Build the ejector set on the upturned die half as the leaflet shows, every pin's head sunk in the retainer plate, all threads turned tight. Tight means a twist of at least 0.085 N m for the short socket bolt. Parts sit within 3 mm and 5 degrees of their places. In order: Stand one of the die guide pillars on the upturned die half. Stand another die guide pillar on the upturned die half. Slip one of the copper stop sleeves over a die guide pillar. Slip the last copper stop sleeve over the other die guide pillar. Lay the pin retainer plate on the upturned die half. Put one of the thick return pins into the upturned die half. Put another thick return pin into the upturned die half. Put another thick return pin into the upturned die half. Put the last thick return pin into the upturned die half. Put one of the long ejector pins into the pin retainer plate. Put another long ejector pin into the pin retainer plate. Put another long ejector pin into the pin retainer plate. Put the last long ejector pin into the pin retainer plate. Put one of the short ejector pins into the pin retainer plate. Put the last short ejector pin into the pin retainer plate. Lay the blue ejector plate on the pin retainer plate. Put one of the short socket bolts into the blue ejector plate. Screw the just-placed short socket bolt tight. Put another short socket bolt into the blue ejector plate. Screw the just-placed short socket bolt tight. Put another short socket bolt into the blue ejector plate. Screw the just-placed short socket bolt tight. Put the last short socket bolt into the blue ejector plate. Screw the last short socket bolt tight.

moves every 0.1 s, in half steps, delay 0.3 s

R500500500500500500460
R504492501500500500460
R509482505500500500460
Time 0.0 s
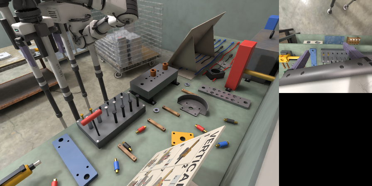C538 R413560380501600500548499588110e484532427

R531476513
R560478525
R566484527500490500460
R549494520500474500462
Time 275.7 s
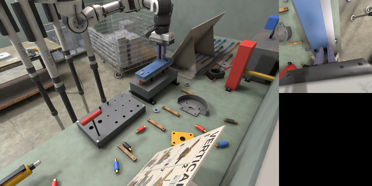C538 R522590431501600501409500541014e487535514

R500500500500388500500
R500500500500388500500
R500500500498388499500
R500500500497388500500e496488502
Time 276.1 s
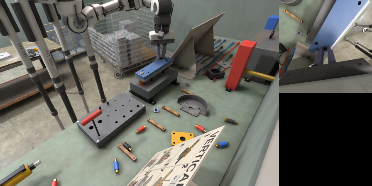C538 R522590431500600501403501474014e487531514

R500498500499388502500
R500500497499388502500
R500500497500388500500
R500500500500388500500
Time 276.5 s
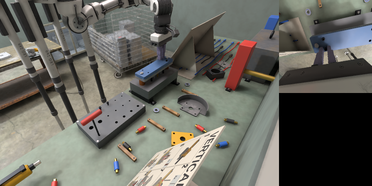C538 R522590431501600500450500413014e486528514

R500500500499388502500
R500500500499388502500
R500500500500396500486
hold
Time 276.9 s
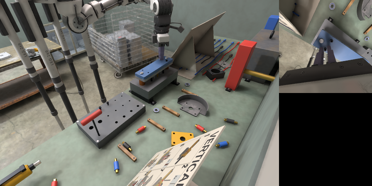C538 R522590431501600500526500404014e485522513

R499500502500496500500
R499500502500552500500e505524507
R500500500500590500500
R500500500500610500500
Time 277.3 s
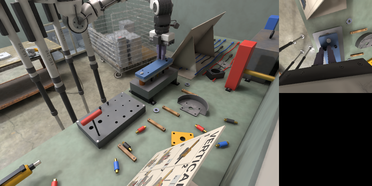C538 R522590431501600501573500432014e484519512

R500500500500612500500
R500500500501612498500
R500500500501612498500
R500500500501612498500
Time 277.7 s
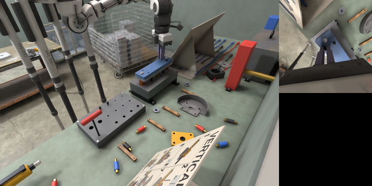C538 R522590431500600500520500402009e485525513

R500500500500612500500
R500500500500612500500
R500500500501612498500
R500500500501612498500
